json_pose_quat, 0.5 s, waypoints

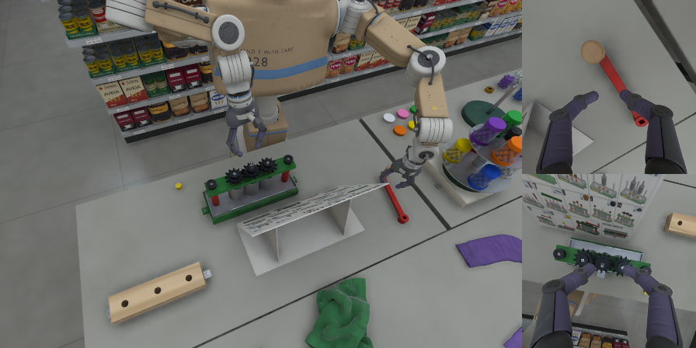R 400 -144 315, 26 9 -96, 35 -94 0, 41, tips 0 -29 146, 0 29 146. L 472 384 73, -3 2 -100, 51 86 0, 31, tips 0 24 146, 0 -23 146. Base. Camera 885 -230 944, -52 14 -84, 20 98 3
{"right": {"position": [0.400, -0.144, 0.315], "rotation": [0.023, -0.975, -0.174, -0.136], "gripper": 0.041, "thumb": [0.000, -0.029, 0.146], "index": [0.000, 0.029, 0.146]}, "left": {"position": [0.472, 0.384, 0.073], "rotation": [0.018, -0.263, -0.965, -0.004], "gripper": 0.031, "thumb": [0.000, 0.024, 0.146], "index": [0.000, -0.023, 0.146]}, "base": [0.000, 0.000, 0.000]}

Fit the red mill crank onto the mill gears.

{"left": {"position": [0.484, 0.403, 0.063], "rotation": [0.001, -0.009, -1.000, 0.002], "index": [0.000, -0.024, 0.146]}}
